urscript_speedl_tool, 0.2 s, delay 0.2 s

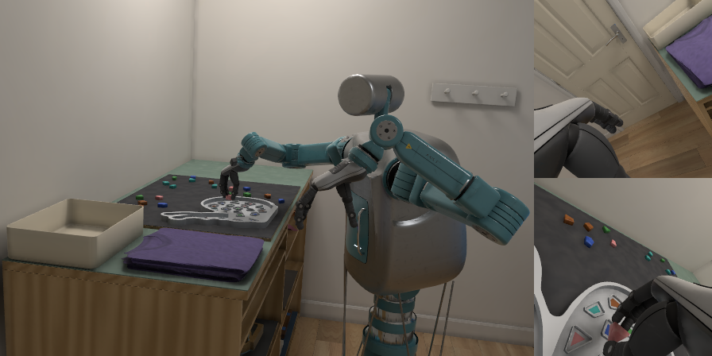R -107 475 1917, 0 100 0, -64 0 76, 23, tips 15 27 124, 24 65 125, 6 65 125. L 144 326 1125, 0 100 0, 99 0 16, 96, tips 15 12 123, 21 -106 124, 4 -106 125. Base. Camera 1406, 1 21 98, 100 -5 0

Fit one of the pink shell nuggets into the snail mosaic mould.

speedl(in_tool([0.007, -0.009, 0.003, 0.00, 0.00, 0.00]), a=5) # right
rq_move(234) # right
set_thumb([0.000, 0.000, 0.000]) # right
set_index([0.000, 0.000, 0.000]) # right
set_middle([0.000, 0.000, 0.000]) # right
speedl(in_tool([0.000, 0.000, 0.000, 0.00, 0.00, 0.00]), a=5) # left
rq_move(0) # left
set_thumb([0.000, 0.000, 0.000]) # left
set_index([0.000, 0.000, 0.000]) # left
set_middle([0.000, 0.000, 0.000]) # left
set_base([0.000, 0.000, 0.00])
